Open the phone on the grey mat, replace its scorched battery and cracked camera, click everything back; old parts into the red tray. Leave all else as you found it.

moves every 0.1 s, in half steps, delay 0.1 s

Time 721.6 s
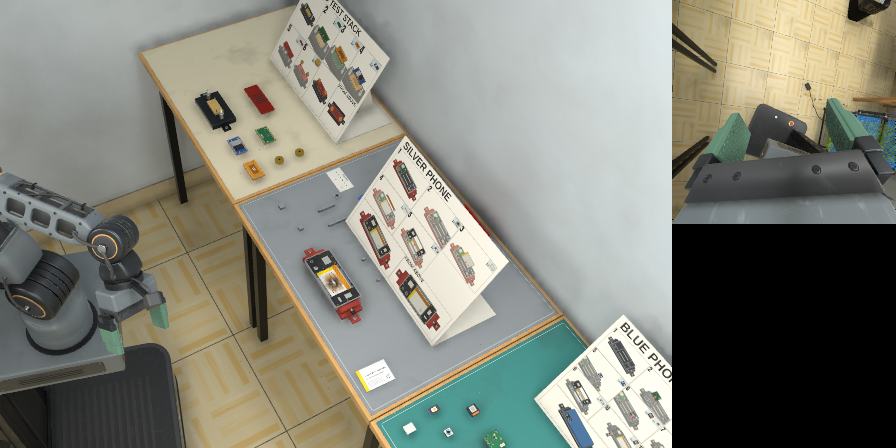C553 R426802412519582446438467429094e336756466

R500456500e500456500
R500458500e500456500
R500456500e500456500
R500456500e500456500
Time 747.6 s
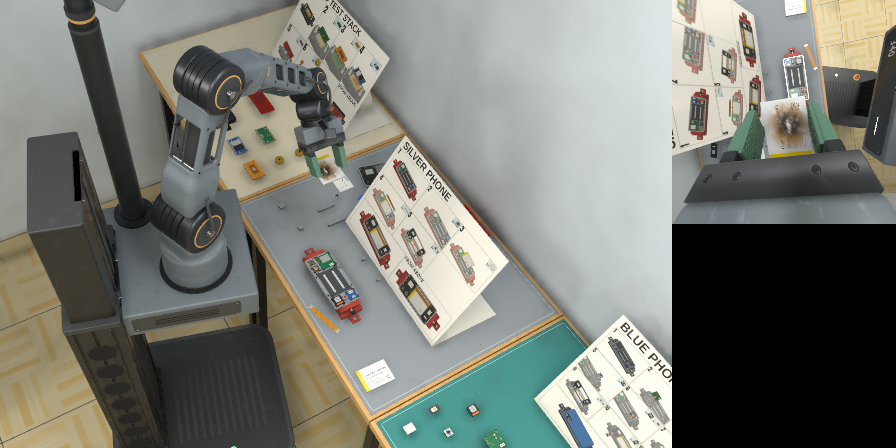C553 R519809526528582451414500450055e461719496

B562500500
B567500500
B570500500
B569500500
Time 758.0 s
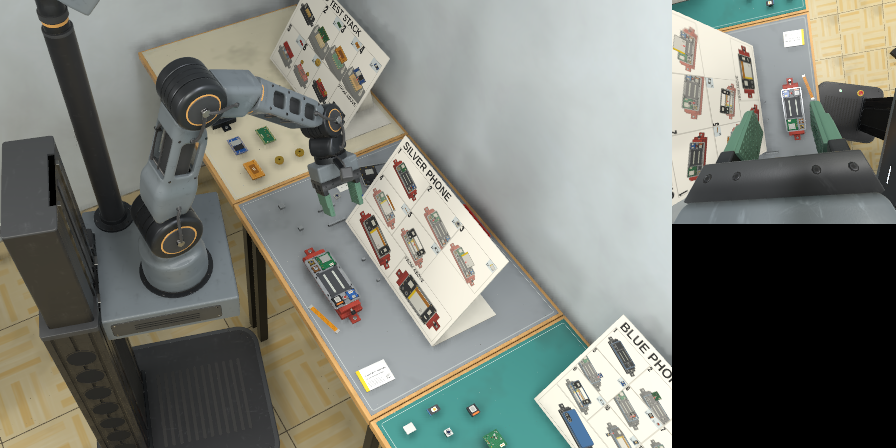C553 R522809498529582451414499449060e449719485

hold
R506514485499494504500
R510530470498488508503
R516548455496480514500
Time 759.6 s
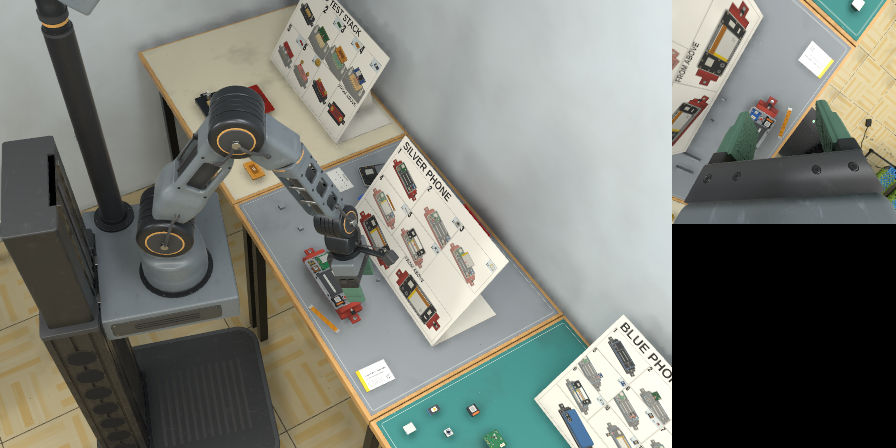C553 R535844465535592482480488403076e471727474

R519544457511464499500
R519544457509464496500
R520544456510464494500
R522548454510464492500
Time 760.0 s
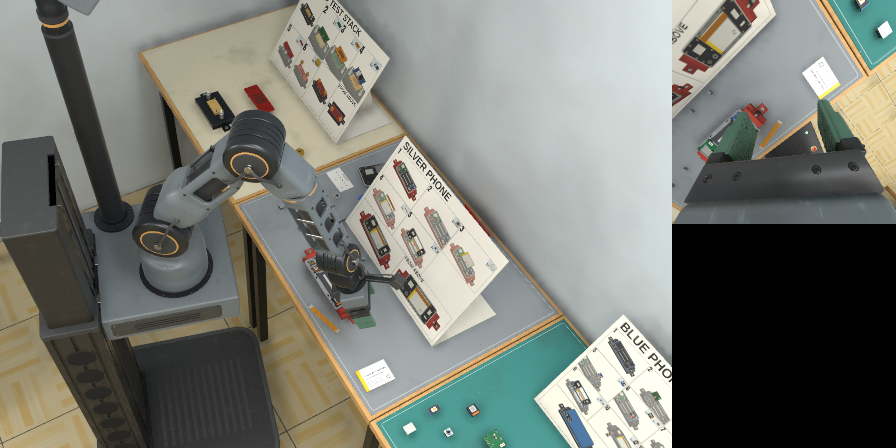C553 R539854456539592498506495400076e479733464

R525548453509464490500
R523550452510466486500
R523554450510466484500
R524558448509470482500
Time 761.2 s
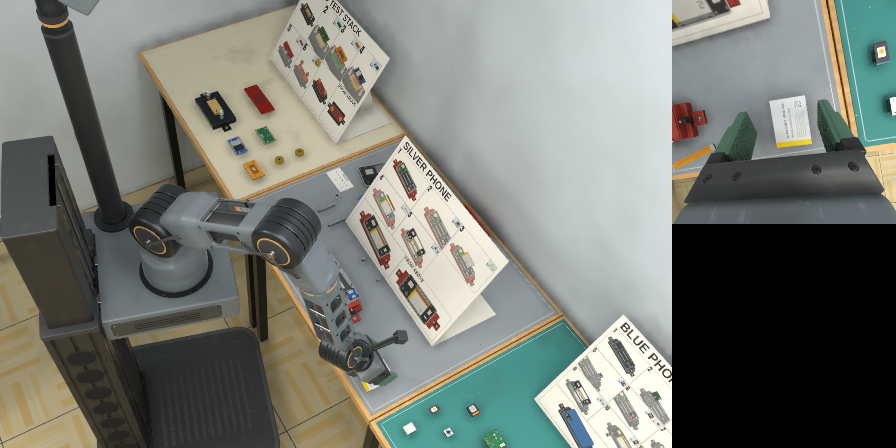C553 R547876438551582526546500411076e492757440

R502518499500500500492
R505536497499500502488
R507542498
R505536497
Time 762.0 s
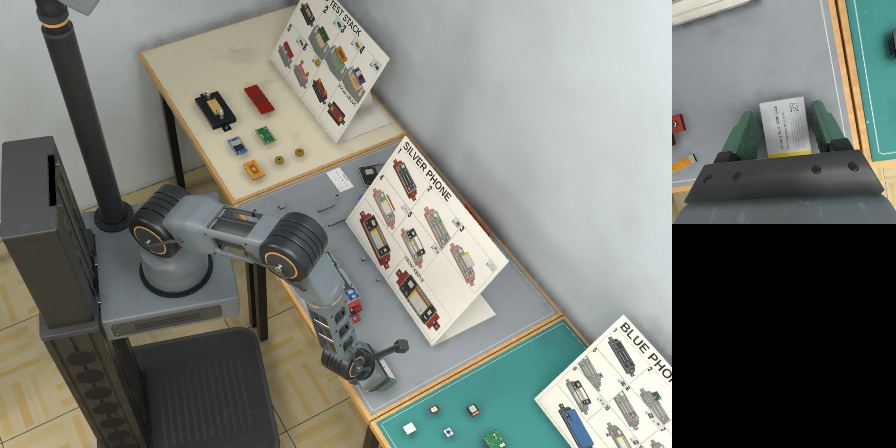C553 R548885437550582526546500411064e495765439

hold
R500500500500500500479
hold
hold
hold
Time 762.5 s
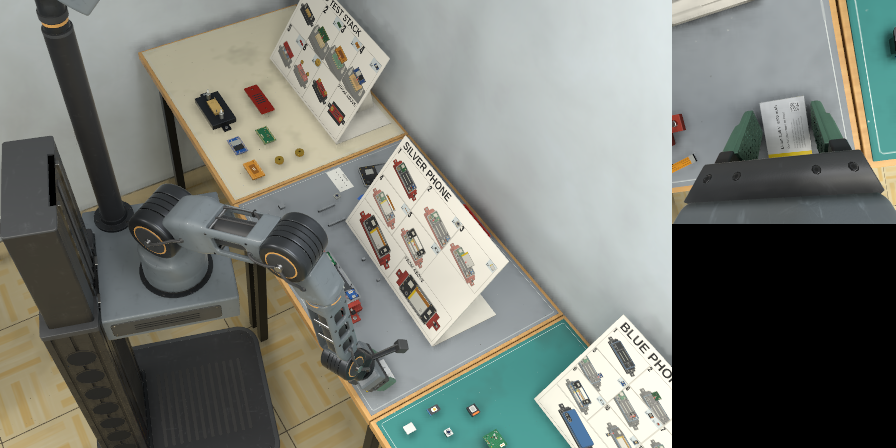C553 R548885437550582526546500411056e495765439

hold
hold
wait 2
R500484500
R500466500499504502500
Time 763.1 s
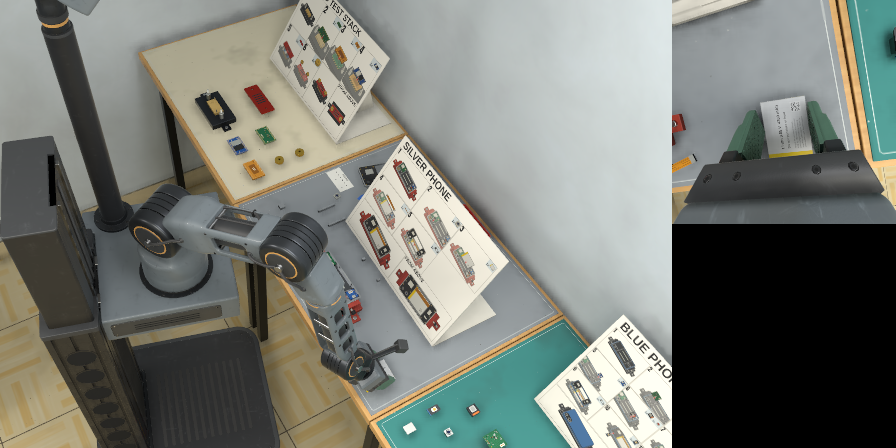C553 R548884437550582526546500411055e495764439

R499452502500514506500
R494450509503524511500
R488460524504530517500
R482472537505532522500
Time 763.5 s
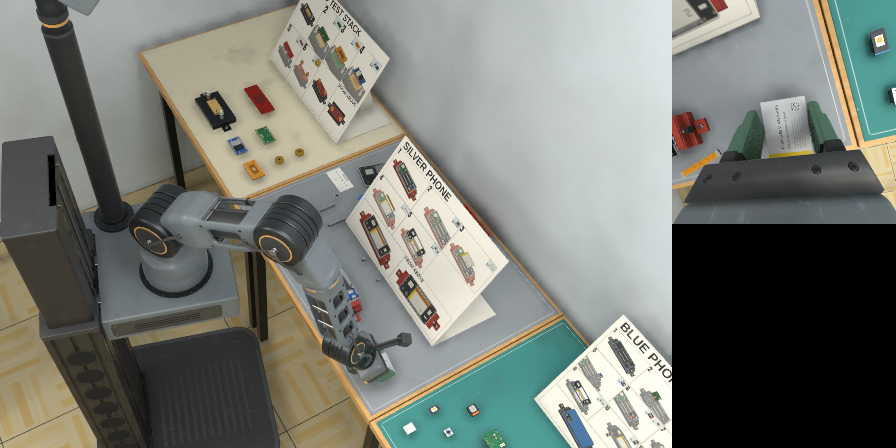C553 R547875439548586520532505405055e492754444

R478484546505532522500
R478492546503532521500
R478496544501534521500
R479498542499534518500
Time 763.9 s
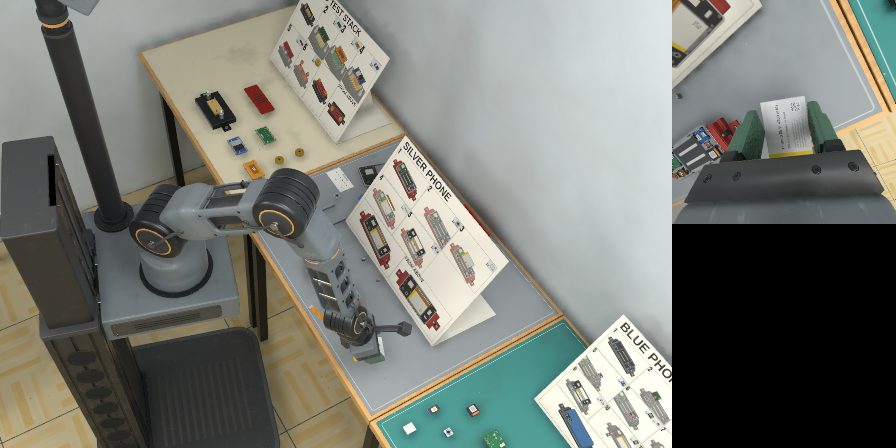C553 R543872449538592512507510401055e492748453

R477500542497534518500
R479500542496534515500
R479502542495536513500
R479502540493538511500
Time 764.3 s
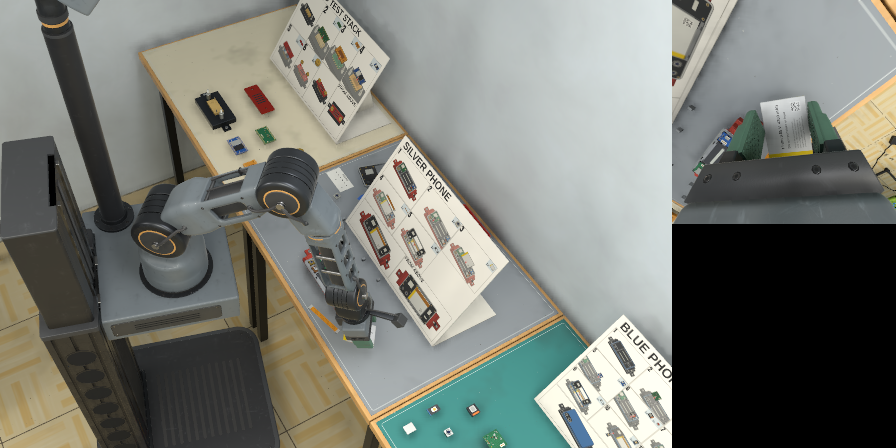C553 R538872457529596501481507402055e492746462

R479500540493538511500
R479500542492538508500
R479500542488536505500
R479500542487536501500
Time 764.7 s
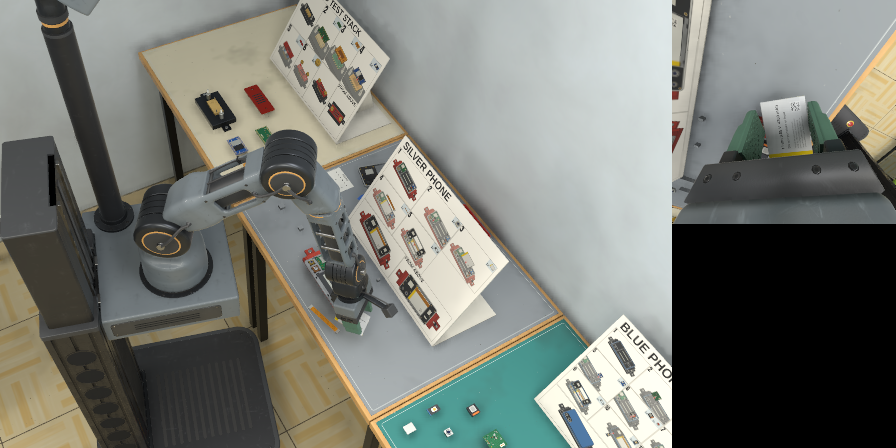C553 R534872466522597488454499411055e492745473

R479500542486536496500
R478500544486536496500
R480500546486536492500
R479498548484534490500
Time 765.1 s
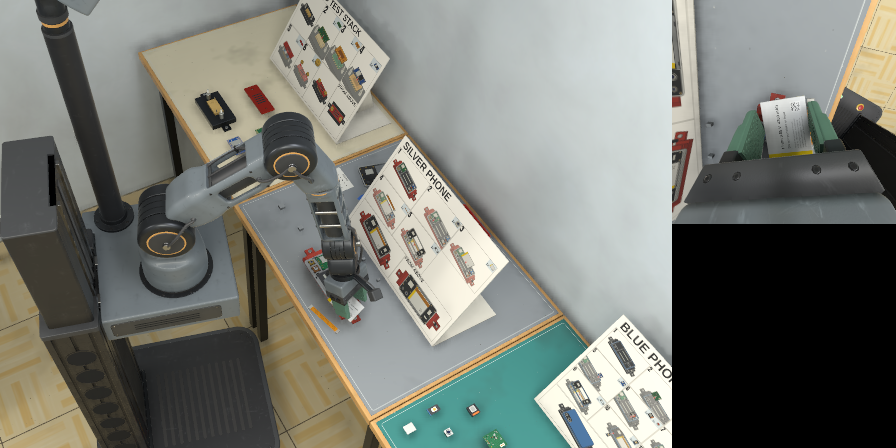C553 R530872475520594473433493426055e491745484

R476498552483532485500
R475500557484530481500
R476502562485526478500
R476506560485522478500
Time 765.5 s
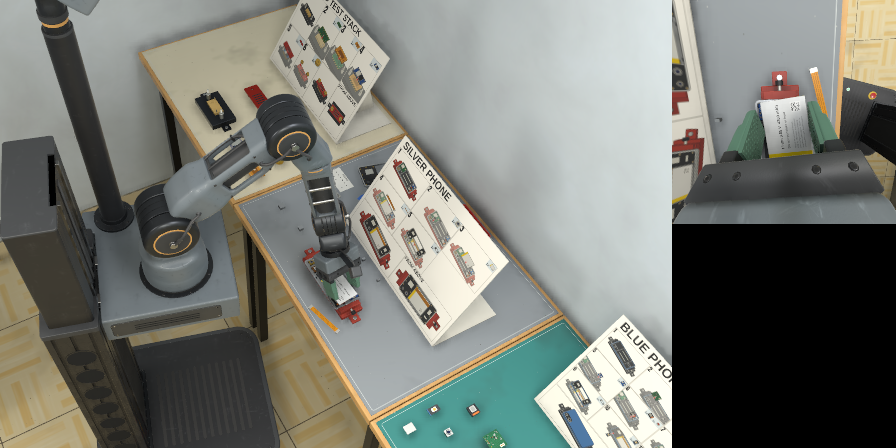C553 R525872487525587458418496443055e489748498

R483516543490516483500
R493526521494508490500
R499520504
R500508500
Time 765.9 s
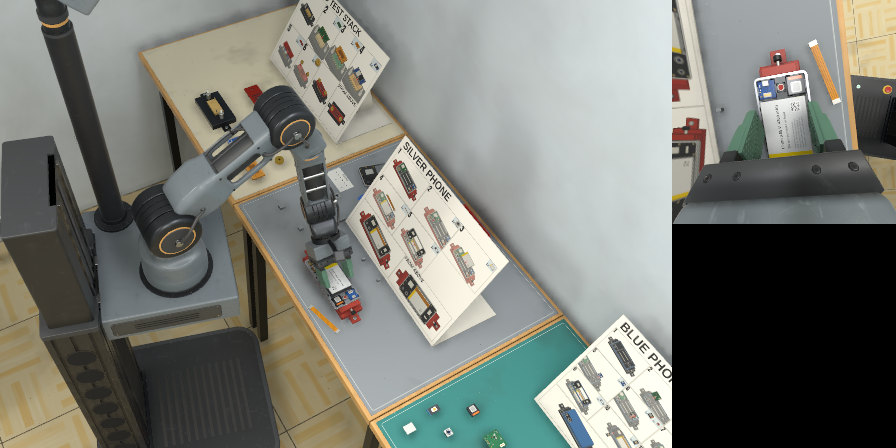C553 R523876493529582451414500449055e489753507

hold
R500500500
hold
R500504500500502500500
R500506500
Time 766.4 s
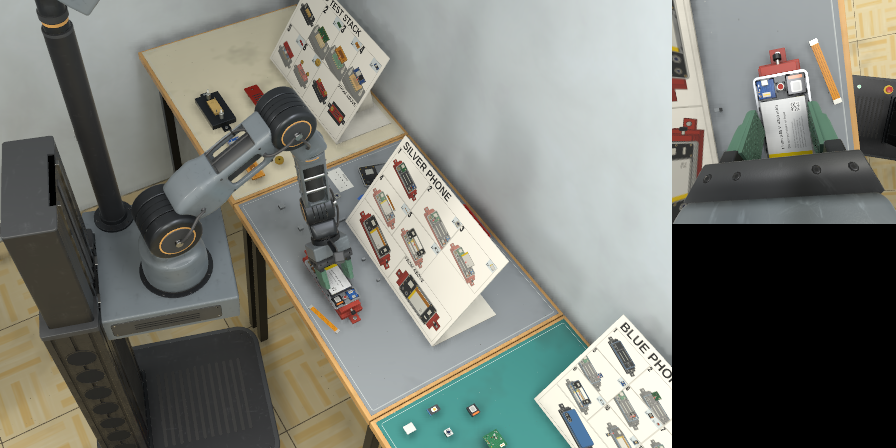C553 R522877493529583451414500450055e489753507

R502508501
R500506500
R500508500
R500508500
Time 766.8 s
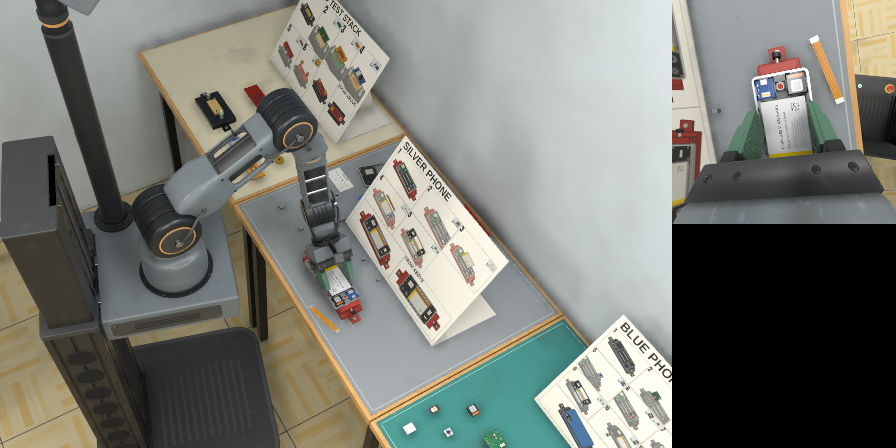C553 R523878493528583451413500450055e490755507

hold
hold
R500500500
hold
hold
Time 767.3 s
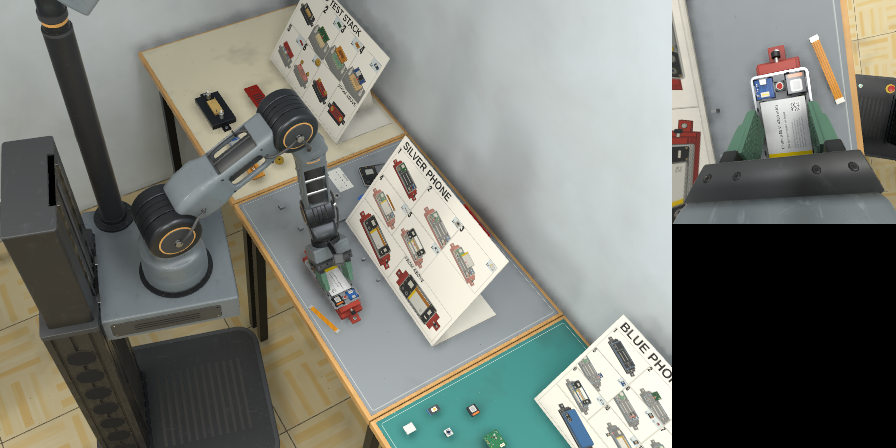C553 R523878493528582451413500450055e490755507

hold
R500500500500500500510
R500500500500500500505
hold
hold
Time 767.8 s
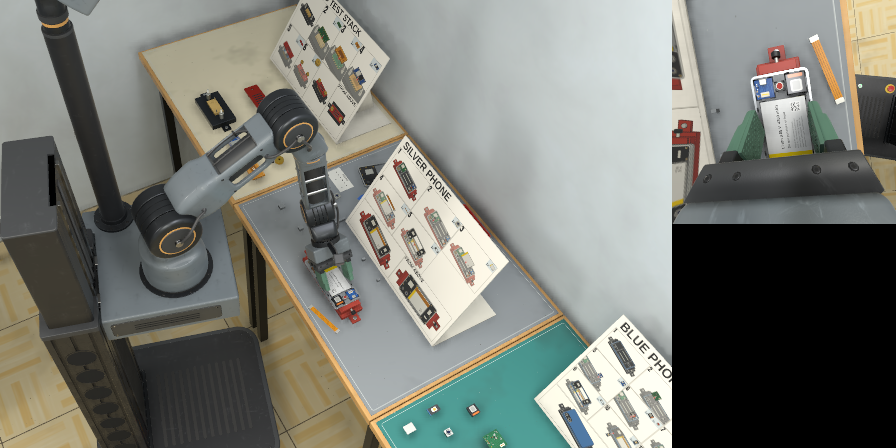C553 R523878493529582451413500450064e490755507

R500496500
R500486500
R495476503500500500481
R482470512
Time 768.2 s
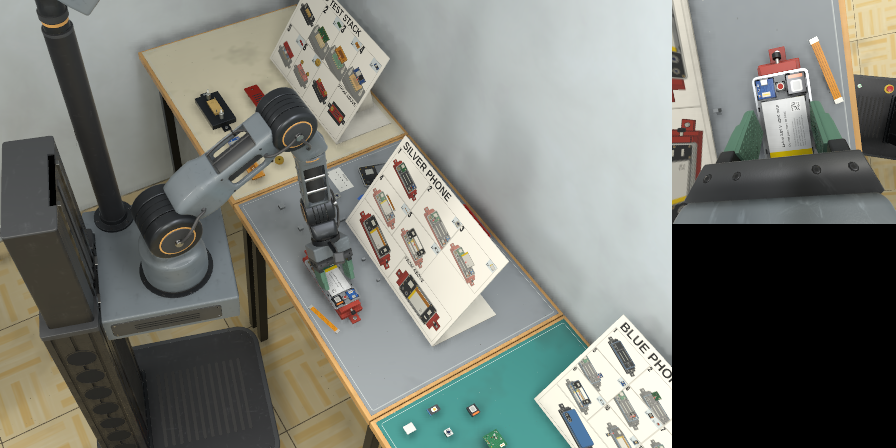C553 R522876494528583451413500450051e488752507

R467472524498500499472
R452484535
R451498537
R464512526
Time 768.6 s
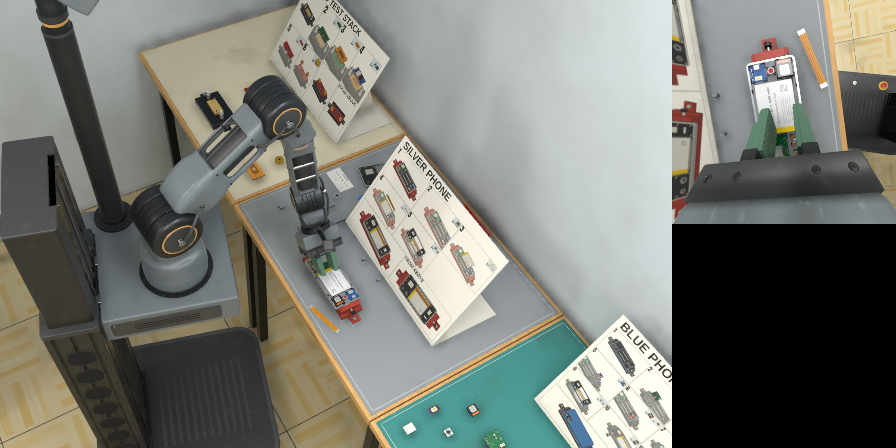C553 R514872500529582451413500450023e482749512

R482518514
hold
hold
R500500500
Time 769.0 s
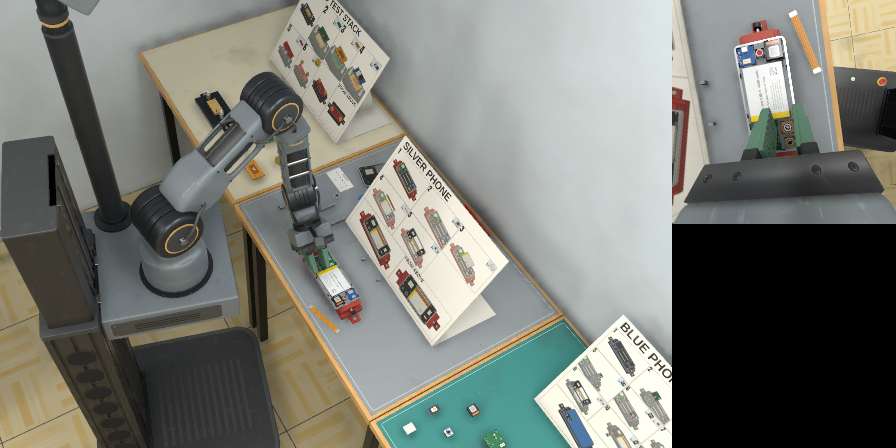C553 R511875502529582451413500450023e482751514

hold
R500506500
R500516500
R500522500
R500516500499498502500
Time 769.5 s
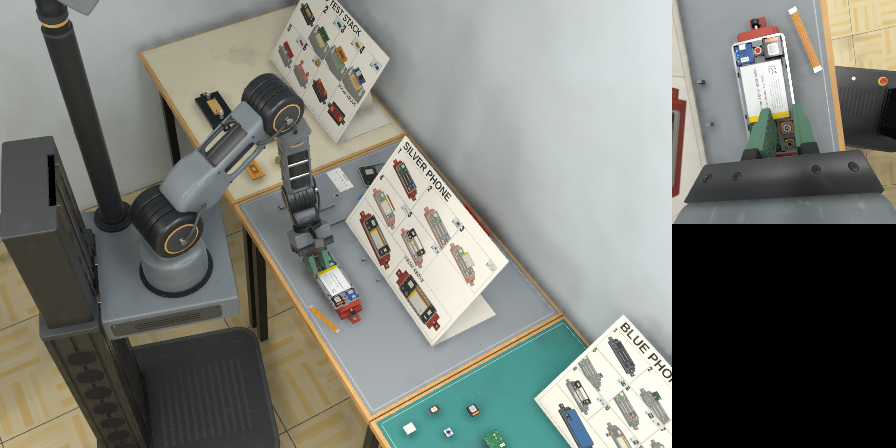C553 R511877502529582451413500450023e483753515

R500508500
hold
R500500500
R500500500500500500483
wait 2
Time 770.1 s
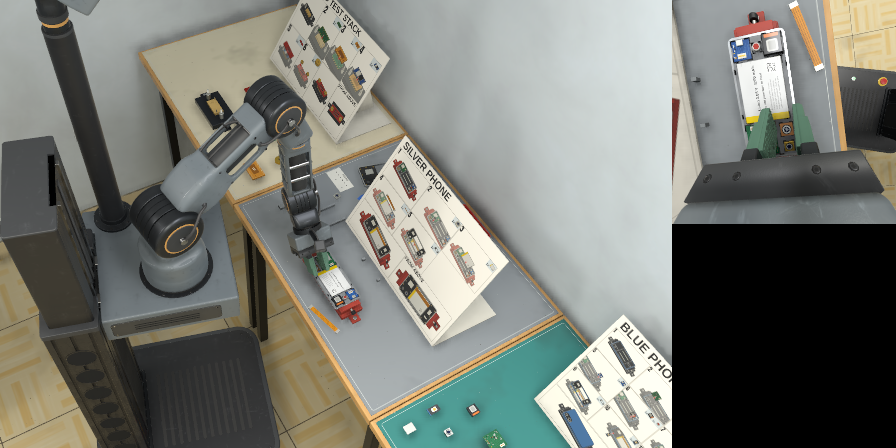C553 R511878502528582451414499449022e483754516

hold
hold
hold
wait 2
R500492500
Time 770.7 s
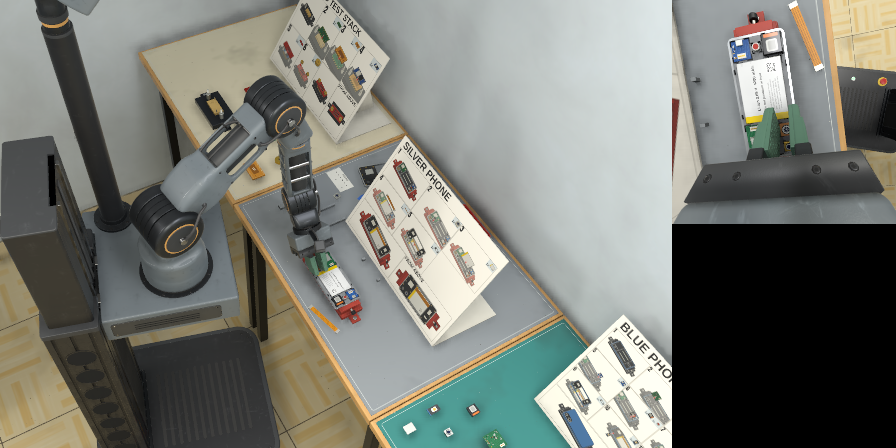C553 R511878502528582451414499449015e483754516

R500482500
R500474500
R500466500
R500446500
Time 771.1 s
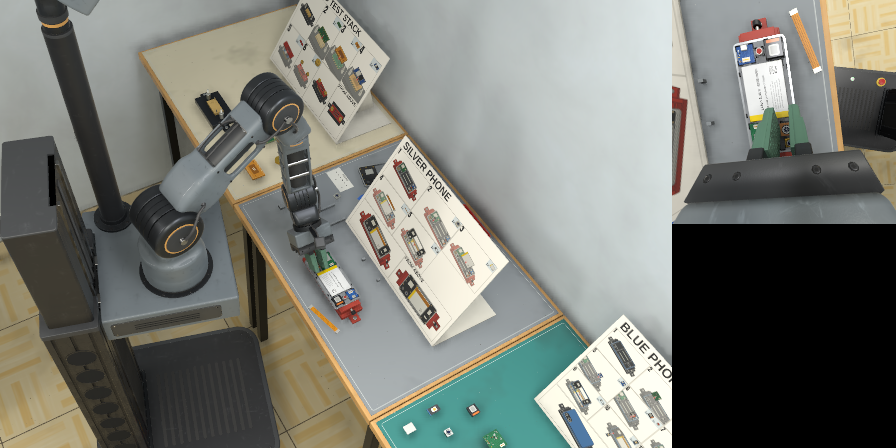C553 R511873502528582451414499449015e481749514

R498424499
R497408503
R496402509
R495400517500500500500
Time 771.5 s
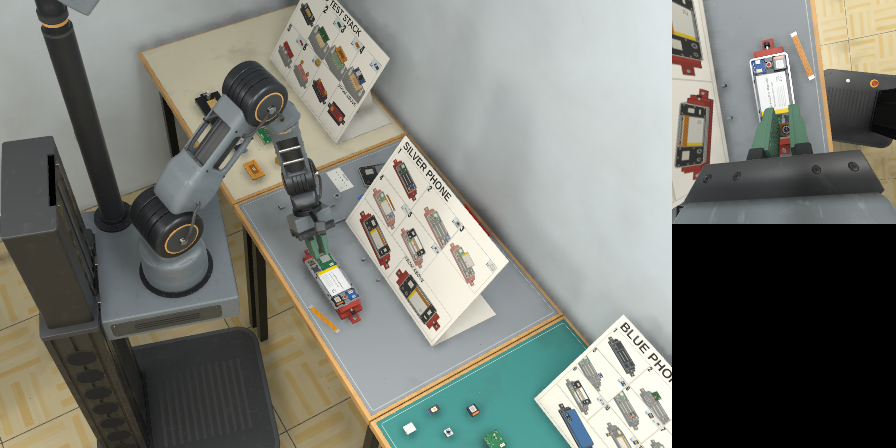C553 R511855503529582451414500449015e471736507

R492398523
R491400527
R488402532
R487402534
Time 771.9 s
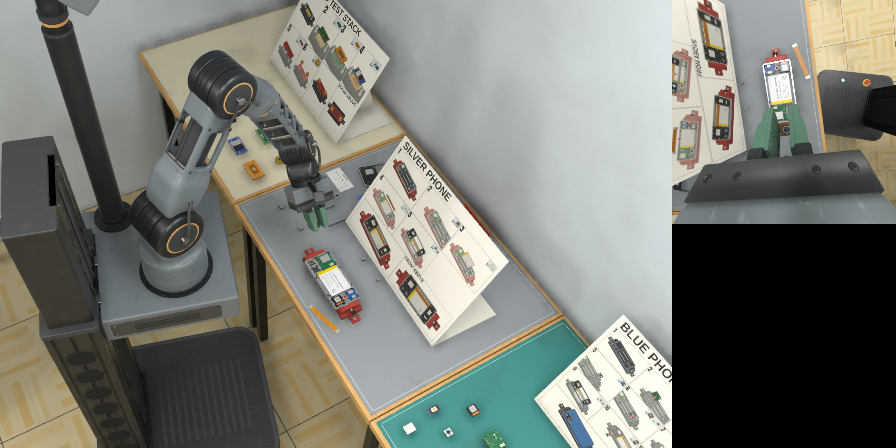C553 R509834509529582451414500449015e457725498

R489404534
R489408534
R490418532
R491436527
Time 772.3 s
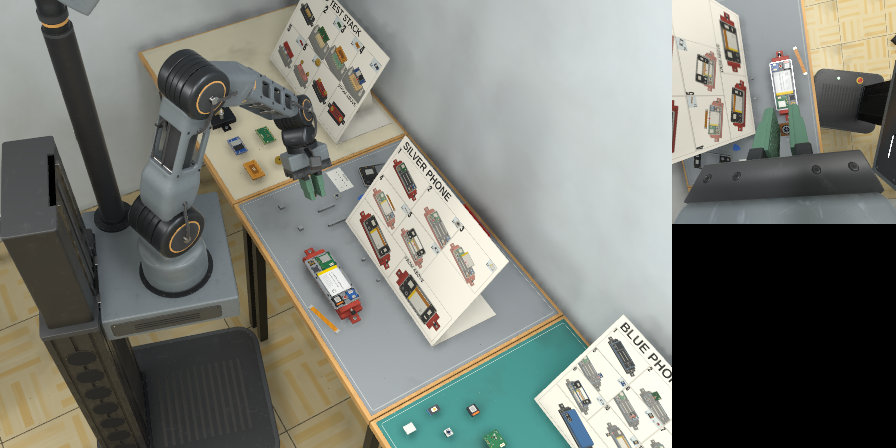C553 R506815515529582451414500449015e448720491

R495456517
R500478508
hold
hold
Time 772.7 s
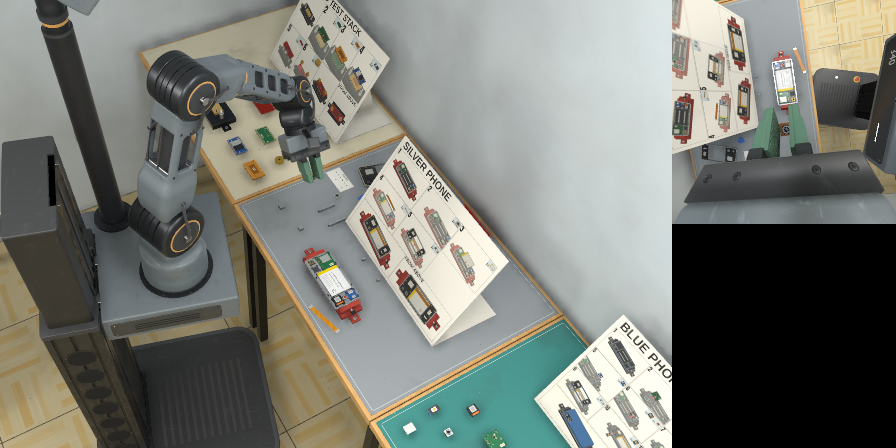C553 R505809518528582451414499449015e446719490

hold
hold
B506500500
B515500500
B527500500
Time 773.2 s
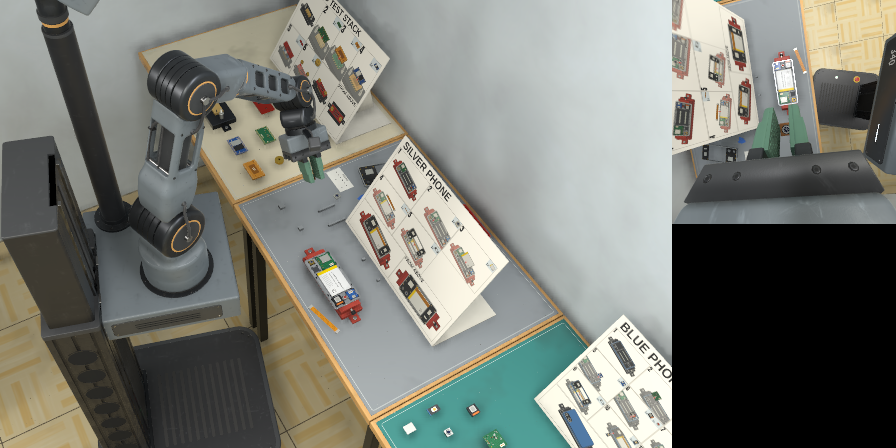C553 R508809518529582451414500449015e448719491

B537500500
B547500500
B555500500
B561500500
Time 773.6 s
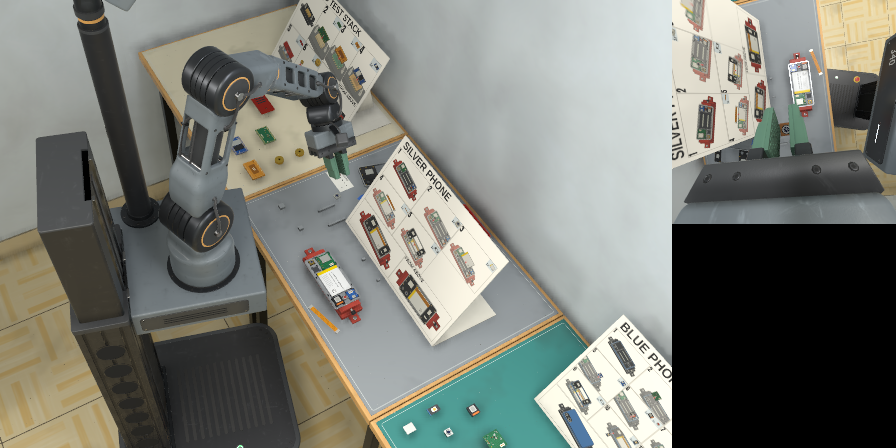C553 R525809523529582451414500449015e466719495

B567500500
B570500499
B570500499
B569500500
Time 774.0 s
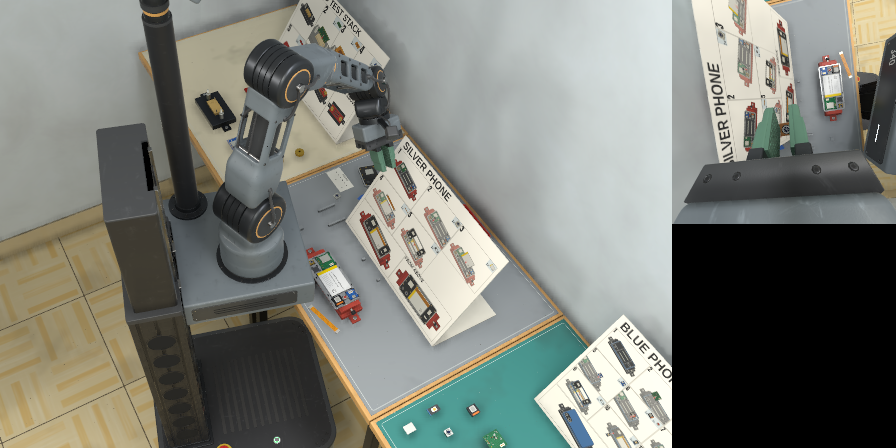C553 R553809530528582451414500449015e493719502

B566500500
B562500500
B554500500
B546500500
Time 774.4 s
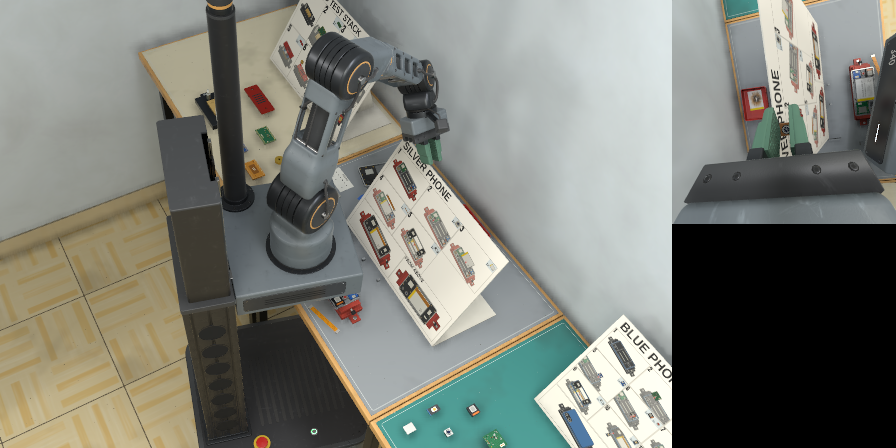C553 R578810536528582451414499449015e518719508

B536500500
B525500500
B514500500
hold
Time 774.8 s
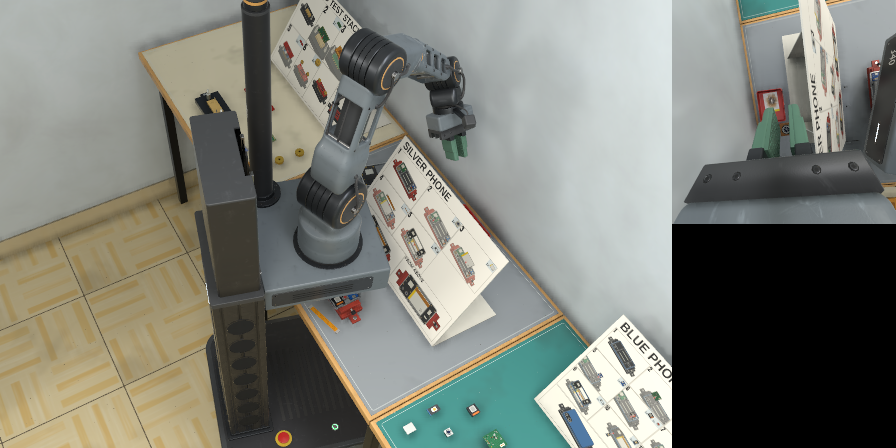C553 R589809539528582451414499450015e529719511

hold
hold
hold
R500500500
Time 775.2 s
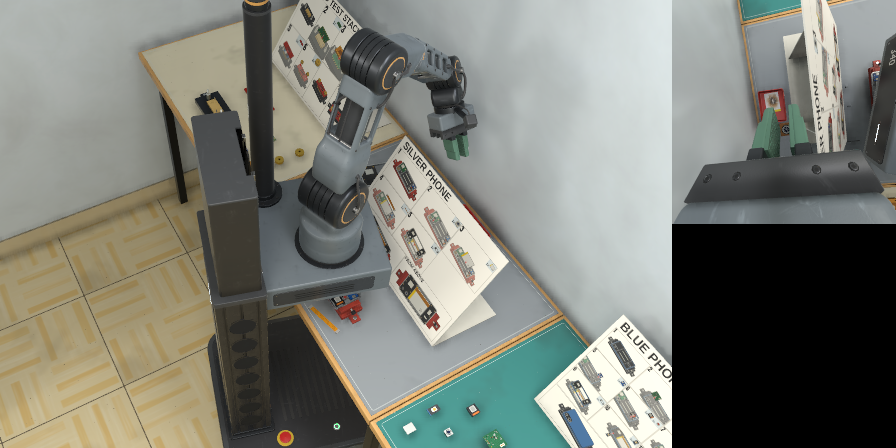C553 R589809539528582451414500449015e529719511

hold
hold
hold
R516504510
R533510523
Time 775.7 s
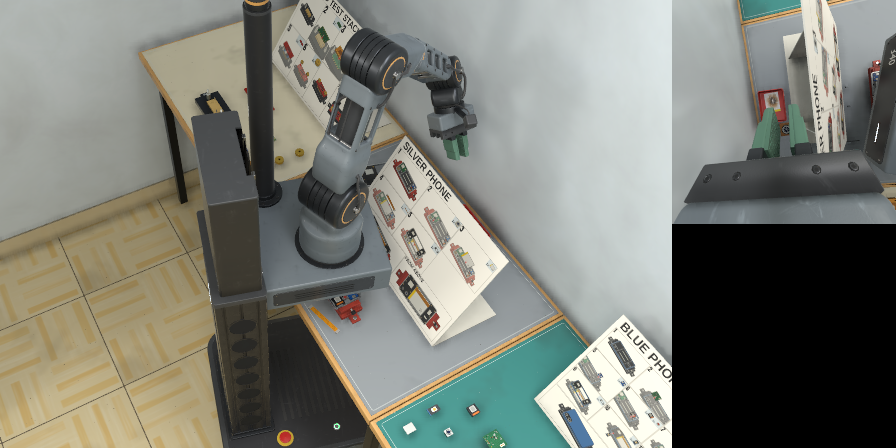C553 R589809539528582451414500449015e530719512

R549526533
R553546536
R542566529
R528582520
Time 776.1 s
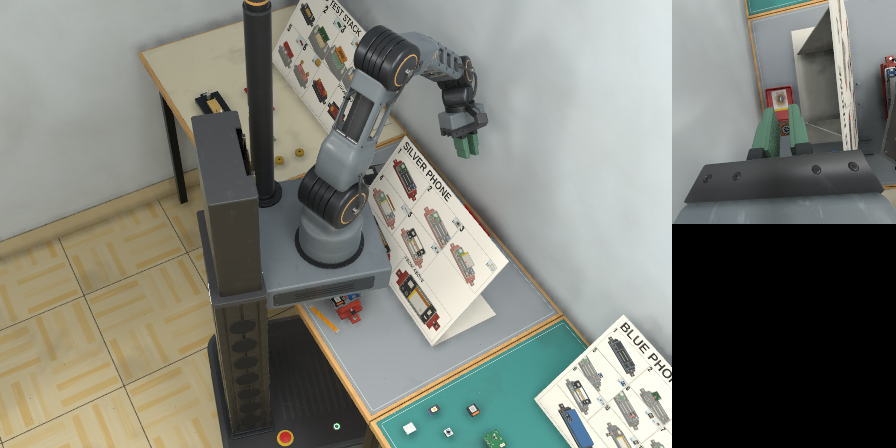C553 R599816546528582451414499450015e540725522

R514592510
R505594503
R500594500
R500592500501500498500
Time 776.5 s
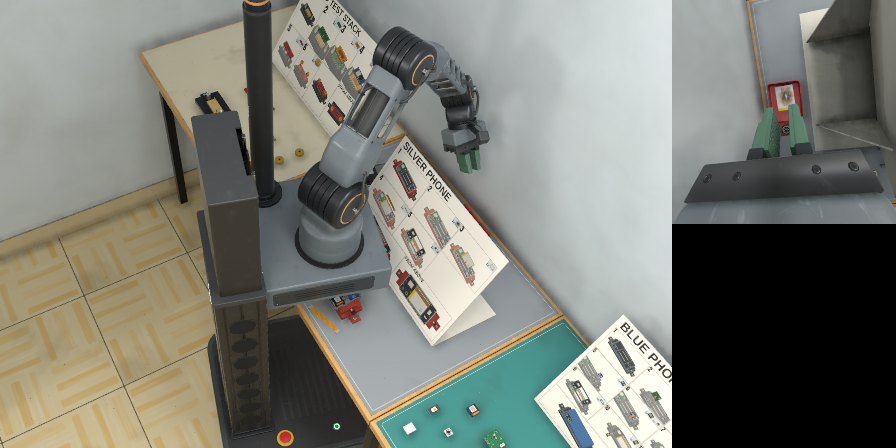C553 R602835548528582450414499450015e549733531

R500594500
R501594502
R505592503
R507592504
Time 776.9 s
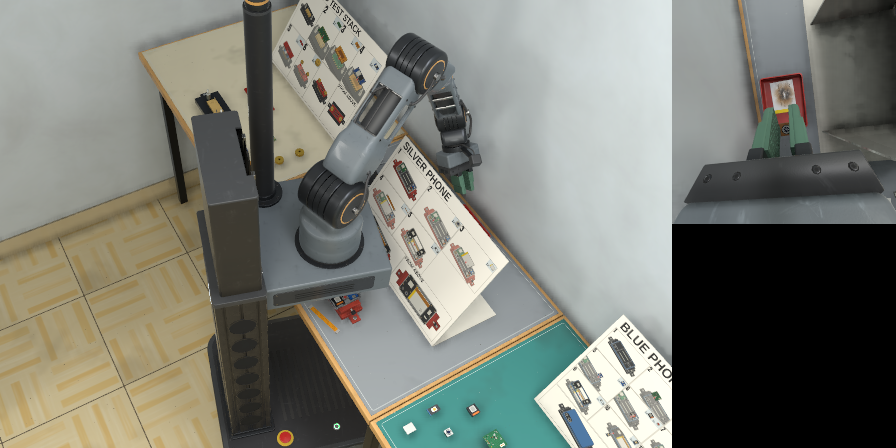C553 R602855548529582450414500450015e556745539

R509586504
R509578506
R509558506
R507542504
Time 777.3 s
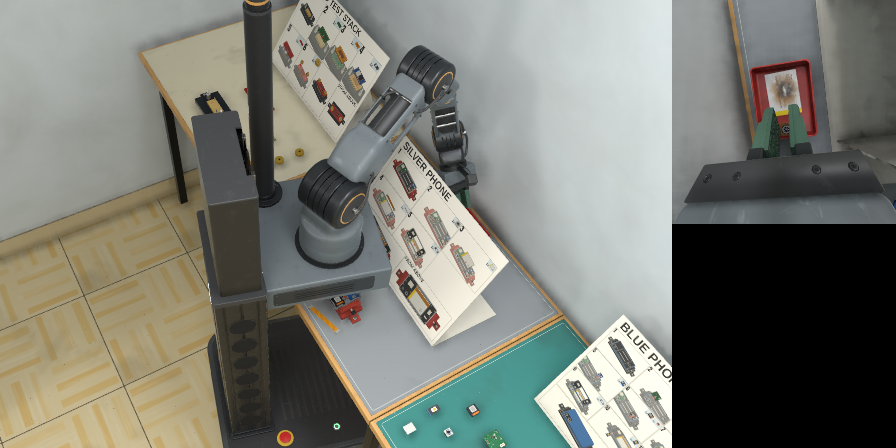C553 R604873549529582450414500450015e562758545

R503520503
hold
hold
hold
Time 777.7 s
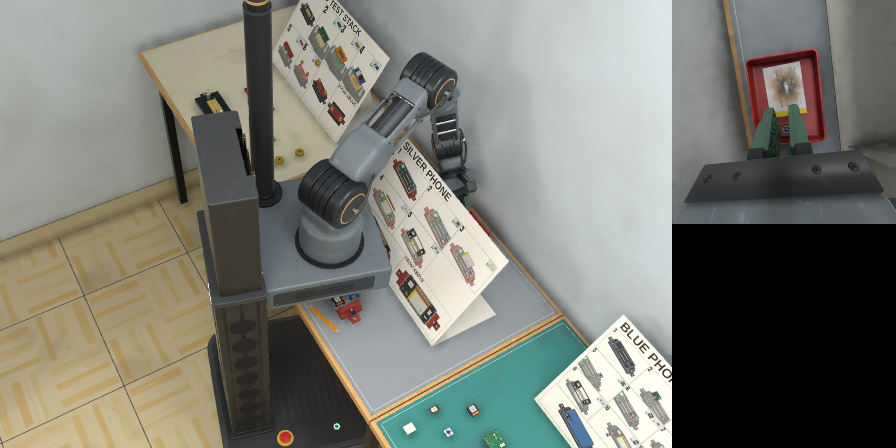C553 R604877549529582451414500450015e563760546

R500518500
R500534500
R500538500
R500528500
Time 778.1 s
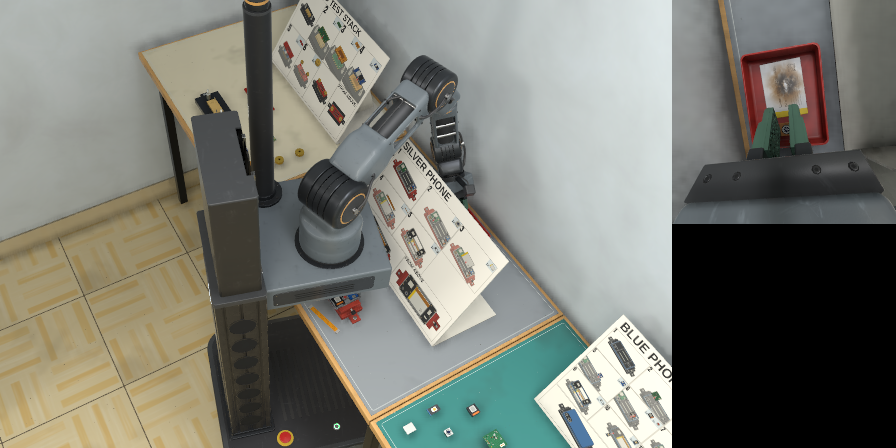C553 R604882549529582451414500450015e564764547

R498518499
R500510500
hold
hold
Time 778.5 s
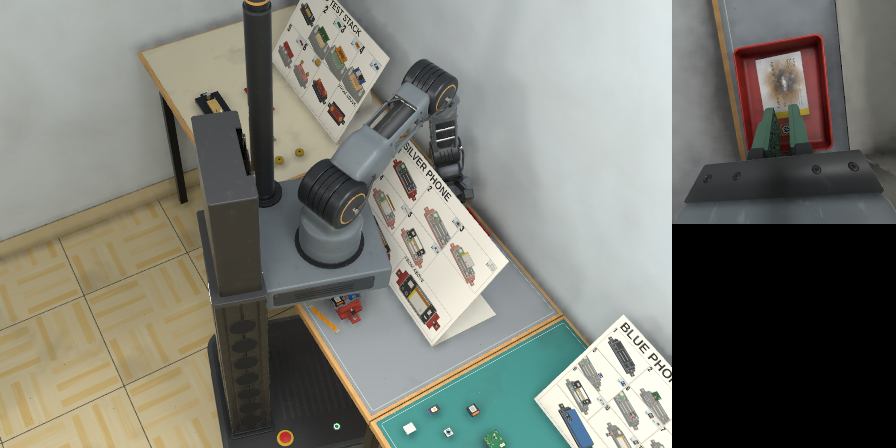C553 R604884549529582451414500450015e565766548

R500502500500500500510
R500502500500500500506
hold
hold
hold
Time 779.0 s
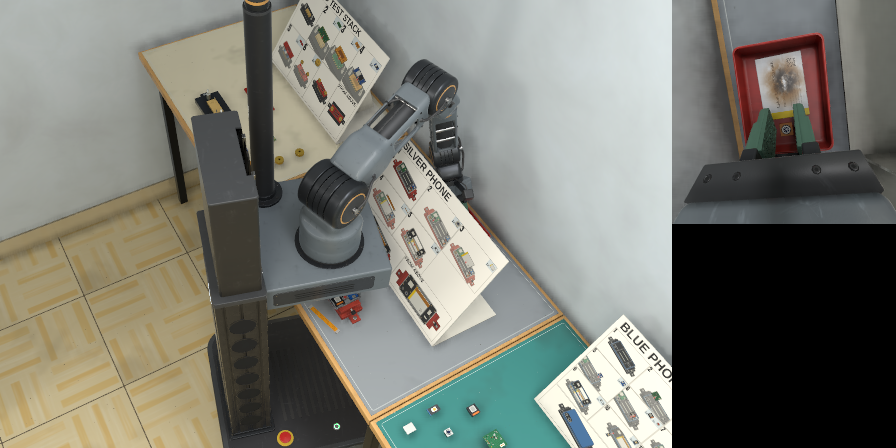C553 R604885550529582451414500450025e565766548

hold
R500496500
R500478500
R500460500
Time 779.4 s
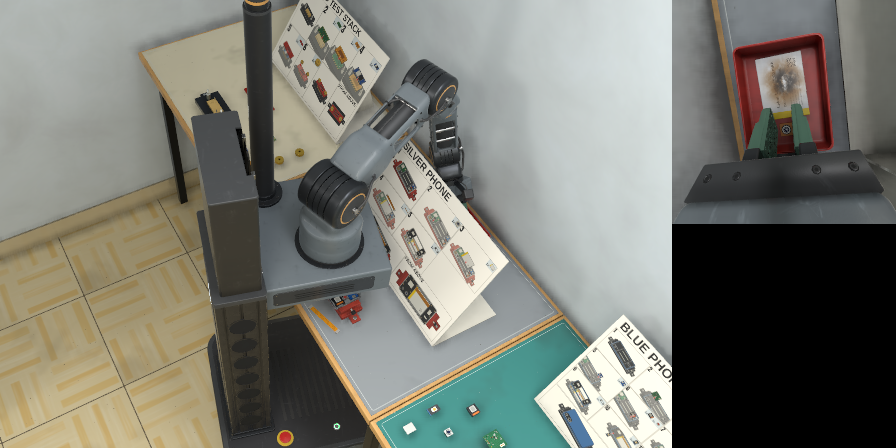C553 R604884550529582451414500449021e565765548

R499440498
R497428497
R491416494
R487410493
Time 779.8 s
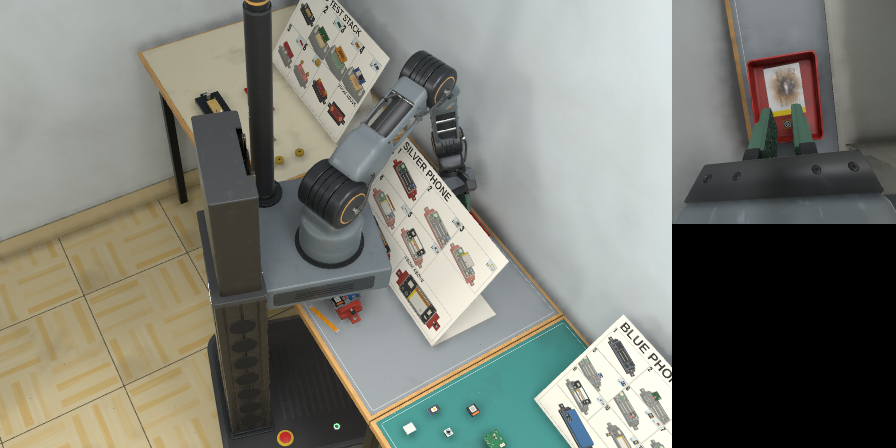C553 R604871549529582451414500449021e560753543

R487400495
R489392495498500501500
R494388498
R498388501
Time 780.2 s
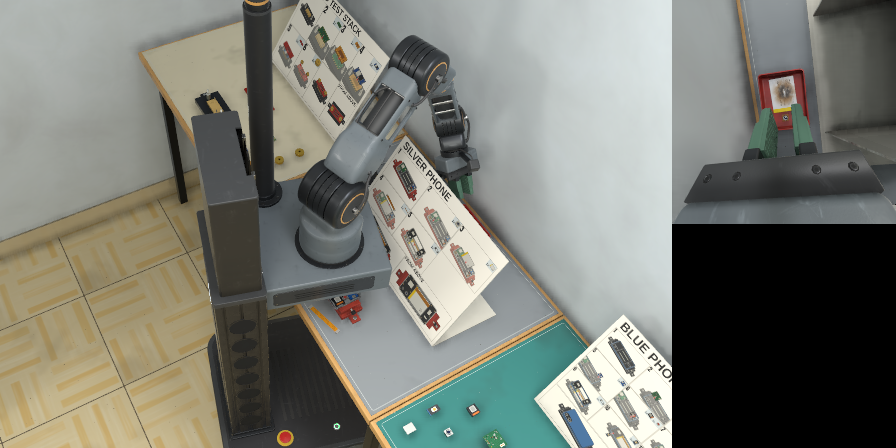C553 R601849548529582451414500449021e552738535

R499388502
R498390501
R491390504
R478394505
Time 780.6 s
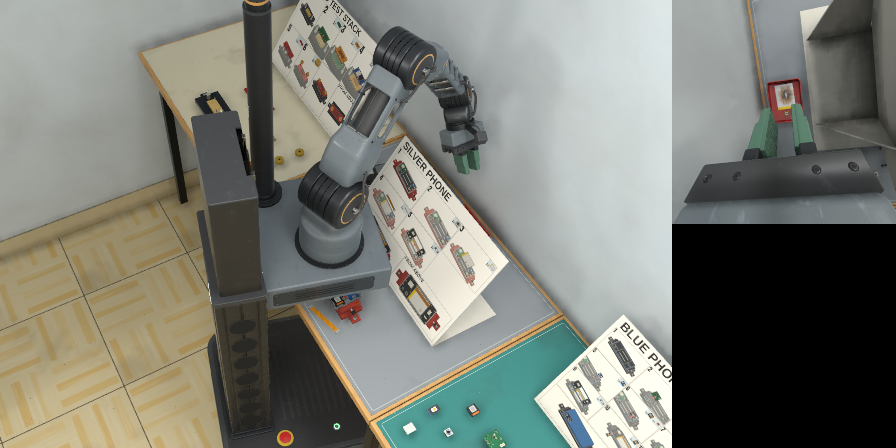C553 R601826549529582451414500449021e542727525

R453414506
R433440505
R434468506
R452488502
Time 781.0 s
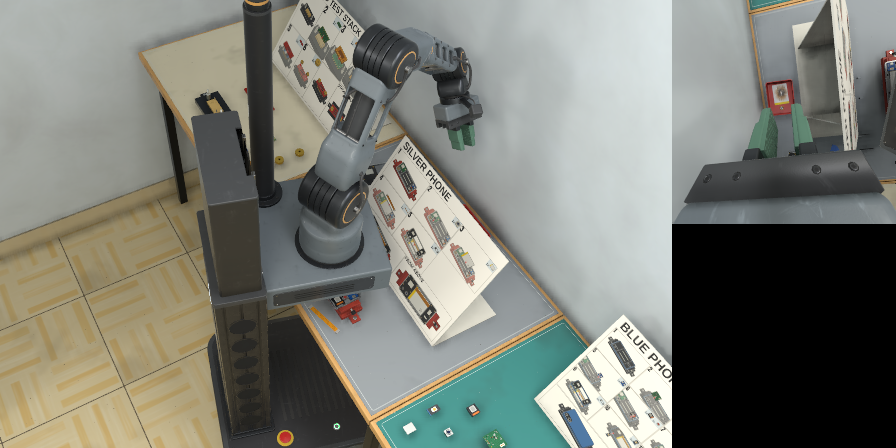C553 R590810550529582451414500449021e532721518

R475500502
hold
R498500499500500500500
R500500500
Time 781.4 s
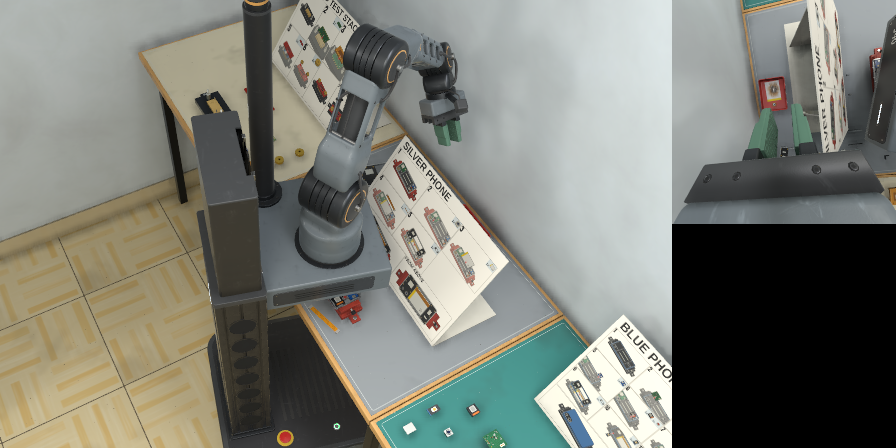C553 R585809550529582450414499449021e530721517

hold
B494500500
B484500500
B472500500
